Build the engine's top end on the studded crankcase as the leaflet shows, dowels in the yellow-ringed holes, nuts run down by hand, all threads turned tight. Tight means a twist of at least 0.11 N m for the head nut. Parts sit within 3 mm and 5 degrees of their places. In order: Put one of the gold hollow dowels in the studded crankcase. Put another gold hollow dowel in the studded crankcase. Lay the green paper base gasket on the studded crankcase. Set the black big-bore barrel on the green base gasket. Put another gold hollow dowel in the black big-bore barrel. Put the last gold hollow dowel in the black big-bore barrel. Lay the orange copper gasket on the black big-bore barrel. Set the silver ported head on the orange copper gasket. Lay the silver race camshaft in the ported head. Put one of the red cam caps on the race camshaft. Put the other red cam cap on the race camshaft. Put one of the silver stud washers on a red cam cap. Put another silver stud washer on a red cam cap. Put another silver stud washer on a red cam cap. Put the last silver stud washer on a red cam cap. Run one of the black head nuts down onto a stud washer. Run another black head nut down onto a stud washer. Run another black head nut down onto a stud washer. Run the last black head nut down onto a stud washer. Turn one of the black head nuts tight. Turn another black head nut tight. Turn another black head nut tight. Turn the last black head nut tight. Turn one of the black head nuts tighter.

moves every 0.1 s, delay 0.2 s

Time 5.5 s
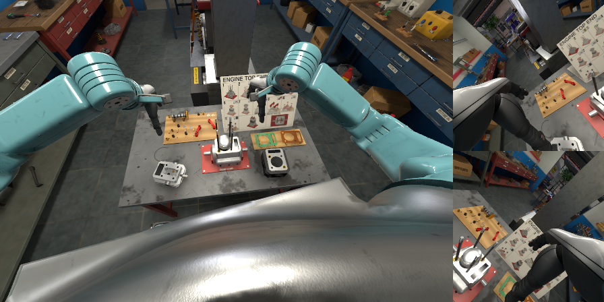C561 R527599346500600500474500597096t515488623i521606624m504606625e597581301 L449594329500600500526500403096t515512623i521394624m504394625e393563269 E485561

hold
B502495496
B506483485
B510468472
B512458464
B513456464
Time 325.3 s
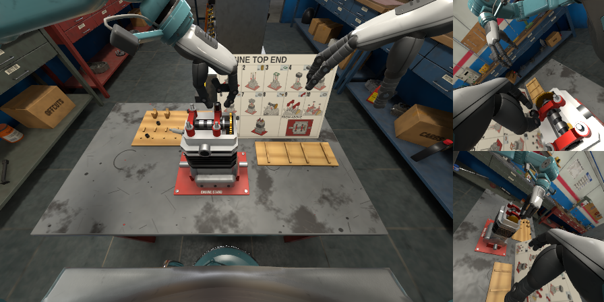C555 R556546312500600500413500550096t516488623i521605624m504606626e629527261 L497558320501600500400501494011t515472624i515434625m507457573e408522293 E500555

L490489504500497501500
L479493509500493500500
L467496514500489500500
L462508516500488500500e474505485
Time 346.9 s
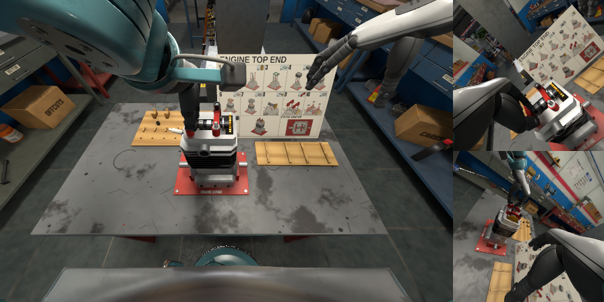C555 R556546312500600500413500550096t516488623i521605624m504606626e629527261 L485558307500600500500500400009t515470625i515436626m507457574e413497282 E500555

L492500482t495495499e495494491
L515500485t499498500
L529500495t500499500
L523500510
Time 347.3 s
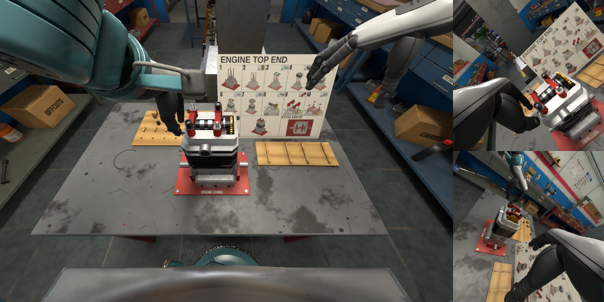C555 R556546312500600500413500550096t516488623i521605624m504606626e629527261 L481558302500600501501501400009t514470625i515435626m507457574e409497279 E500555

L507501519
L485501515
L471500504
L477500490e478501487
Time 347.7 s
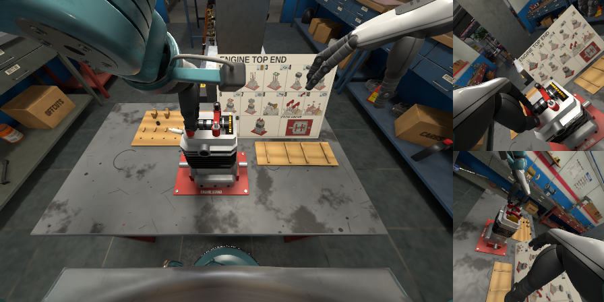C555 R556546312500600500413500550096t516488623i521605624m504606626e629527261 L484558307500600500500500400010t518471625i515436626m507457574e411498282 E500555

L492500482t495495499
L515500485
L529500496t500500499
L523500510
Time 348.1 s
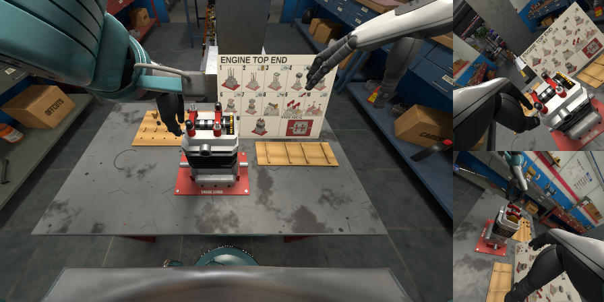C555 R556546312500600500413500550096t516488623i521605624m504606626e629527261 L479558303500600500500500400008t515470625i515436626m507457574e406498279 E500555

L508501518
L485500515
L471500505e469508488
L477500490t497498500e478501486
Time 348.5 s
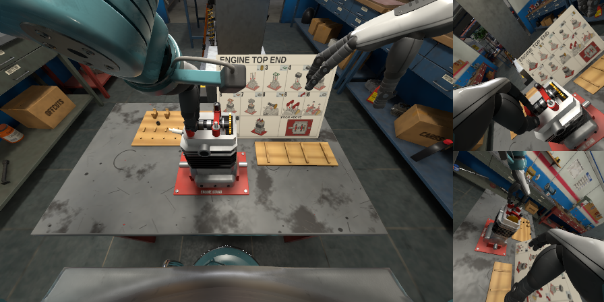C555 R556546312500600500413500550096t516488623i521605624m504606626e629527261 L484558307500600500500500400010t518472624i515436626m507457574e411498282 E500555

L493500481
L515500485
L529500496
L523500510
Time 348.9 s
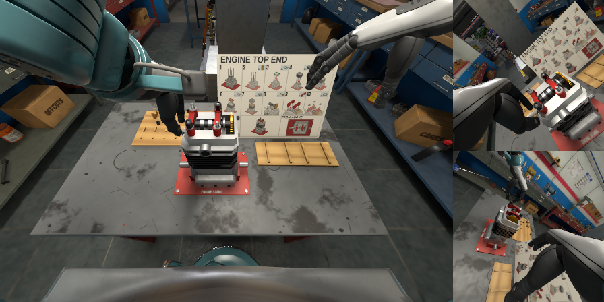C555 R556546312500600500413500550096t516488623i521605624m504606626e629527261 L481558302500600501501501400009t515470624i515435626m507457574e409497279 E500555

L507501518
L484500515
L472500505e471507489
L479500496
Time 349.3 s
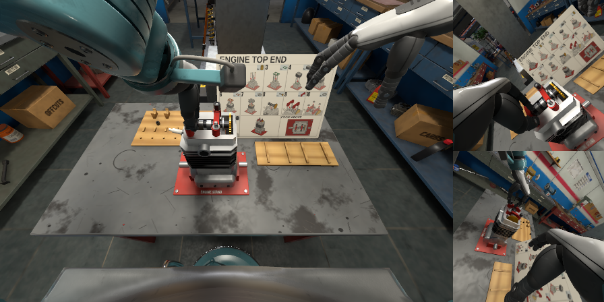C555 R556546312500600500413500550096t516488623i521605624m504606626e629527261 L485558307500600500500500400008t515470624i515436626m507457574e413497282 E500555

L492500492t493494499
L507501493
L513500497t500499500
L509500499t501500500
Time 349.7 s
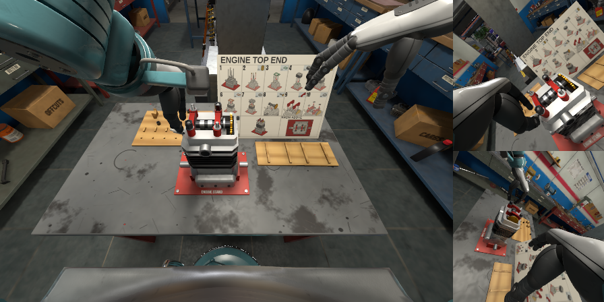C555 R556546312500600500413500550096t516488623i521605624m504606626e629527261 L479558305500600500500500400008t515470624i515436626m507457574e406499279 E500555

hold
hold
hold
hold
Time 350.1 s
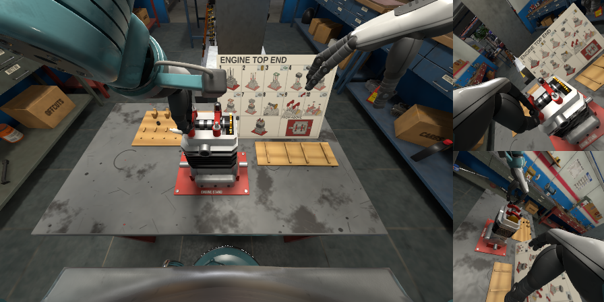C555 R556546312500600500413500550096t516488623i521605624m504606626e629527261 L482558305500600500500500400008t515470624i515436626m507457574e410497281 E500555

hold
L501500501500502500500
L501500501500512500500
L501500500500524500500
L499500500500529500500
L499500500500528500500e475517493
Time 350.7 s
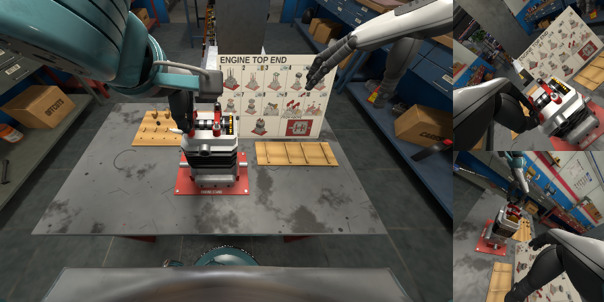C555 R556546312500600500413500550096t516488623i521605624m504606626e629527261 L483558305500600500493500400008t515470624i515436626m507457574e408499281 E500555

L500500500500517499500
L500500500500506499500
hold
hold
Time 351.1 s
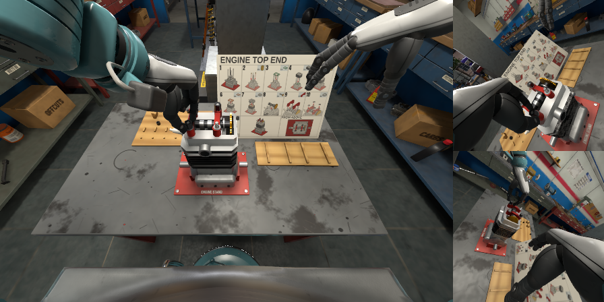C555 R556546312500600500413500550096t516488623i521605624m504606626e629527261 L482558305500600500457500410008t515470624i515436626m507457574e398506278 E500555

hold
Lt500495500i501506500
hold
Li501506500
Lt499500500i500503499
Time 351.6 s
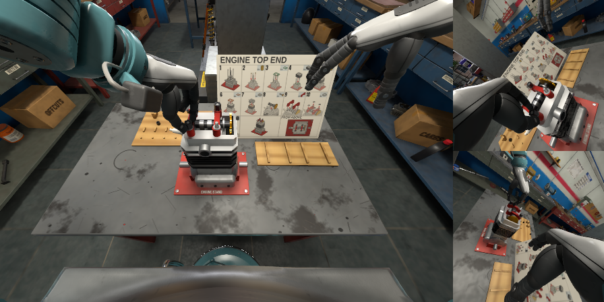C555 R556546312500600500413500550096t516488623i521605624m504606626e629527261 L482558305500600500457500410003t515467624i516440626m507457574e398506278 E500555

Lt501488496i502515495m500500499
Lt503475490i505527488m500500497
L500500500t504466483i507534481
Lm500500497
Lt504466483i507534481m500500497
Lm500500497
Lm500500497
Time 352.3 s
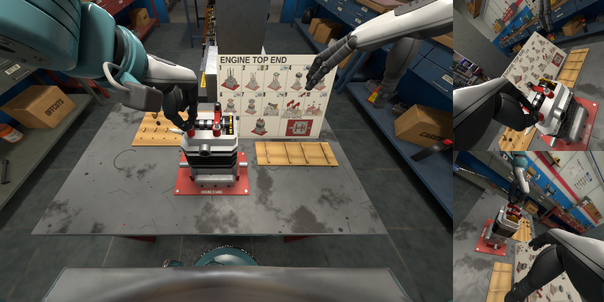C555 R556546312500600500413500550096t516488623i521605624m504606626e629527261 L482559305500600500457500410000t515465624i516443625m507457571e398506278 E500555

hold
Lm500500497
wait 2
L500500500500506500500m500499498
L501500500500512500500
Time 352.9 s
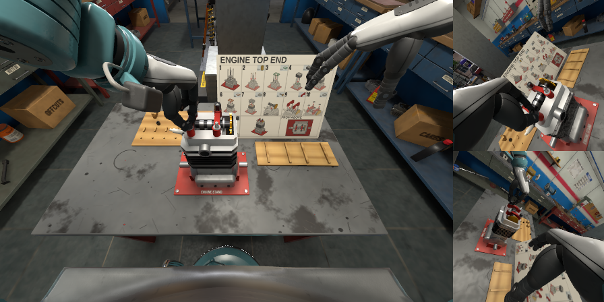C555 R556546312500600500413500550096t516488623i521605624m504606626e629527261 L482558305500600500457500410000t515465624i516443625m507457566e398506278 E500555

L500500500500515500500
L500500500500515500500m500499498
L501500500500514500500
L501500500500514500500
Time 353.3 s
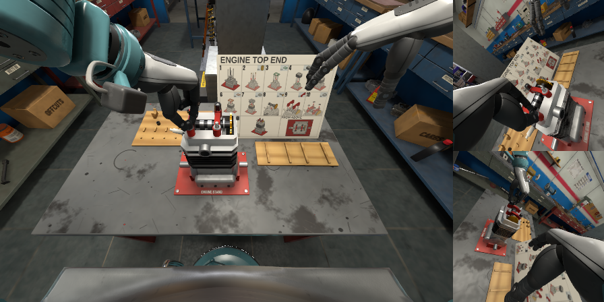C555 R556546312500600500413500550096t516488623i521605624m504606626e629527261 L482559305500600501442501418001t517465624i516443625m507456564e394510277 E500555

L501500500500515500500
L501500500500515500500
L501500500500515500500
L501500499500515500500
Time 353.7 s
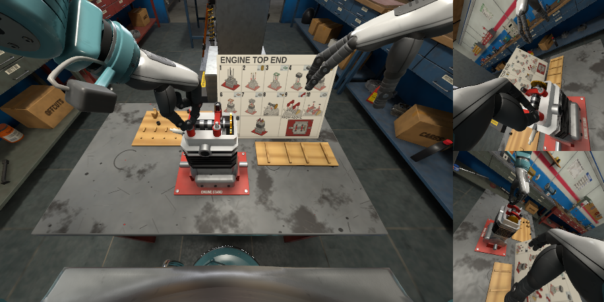C555 R556546312500600500413500550096t516488623i521605624m504606626e629527261 L483559305500600501426501433001t518465624i516443625m507455563e392514277 E500555

L501500499499514500500
L502500499499514500500e501504502
L502500499500515500500
L502500499500515500500t499467483
